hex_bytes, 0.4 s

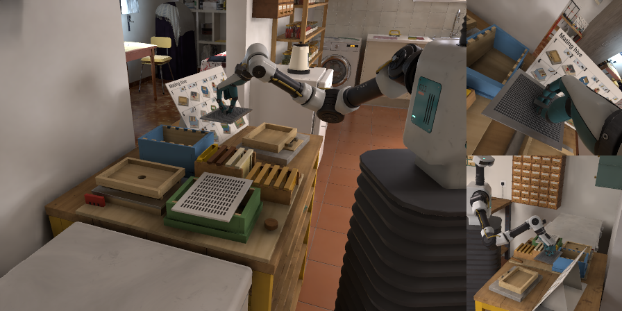R -17 389 1249, 0 100 1, -89 -1 45, 6, tips 16 35 124, 24 56 125, 7 56 126, -10 42 56, -22 41 51. Base. Camera 572, 1 42 91, 100 -1 0

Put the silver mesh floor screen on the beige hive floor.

8027E37F0800800800FFF8008008008008008008008008008008008008008008005307305B7
